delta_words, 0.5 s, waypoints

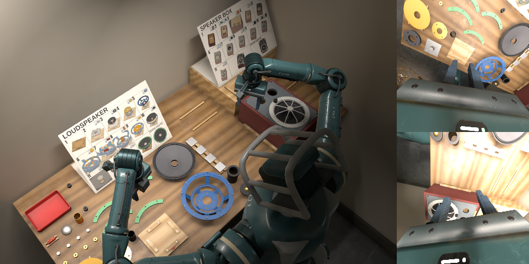R 190 1116 945, 2 100 0, -94 2 34, 62. L -197 1120 568, 0 100 1, 51 0 86, 26. Base. Camera 1430, 0 81 59, 100 0 0

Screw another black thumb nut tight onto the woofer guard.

R right 2 down 1 away 2 tipaway 0 L right 1 up 1 away 1 tipaway 0 B513529566
